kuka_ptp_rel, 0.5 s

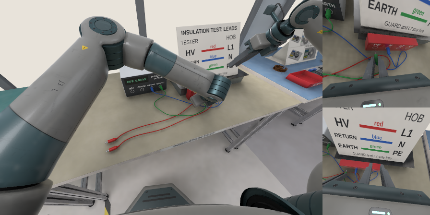R joints 86 69 -54 109 -97 90 26, 628 -435 205, 55 11 -83, 20 -98 0, 30. L joints 108 -14 -104 100 -117 74 142, 547 -266 46, 60 -22 -77, 20 -89 41, 13. Torso joints 577. Base. Camera 134 -12 452, 68 -7 -73, -10 -99 0

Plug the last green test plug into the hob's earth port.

L: PTP_REL {A1 -0.15, A2 0.52, A3 -0.03, A4 -0.90, A5 0.10, A6 -0.58, A7 -1.29}
L: GRIP(0.0)
